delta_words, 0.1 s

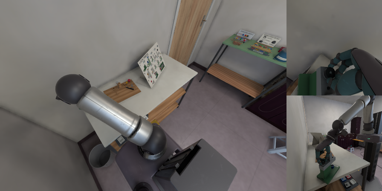R -515 683 491, -1 100 0, -71 -1 71, 5, tips 17 37 122, 28 70 126, 5 44 116, -10 43 56, -22 42 51. Base. Camera 805, 0 80 60, 100 0 0

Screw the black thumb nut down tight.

R right 2 away 2 tipaway 0 close 5t500504499i498497499m499501500r501500500l500500500 B500500500
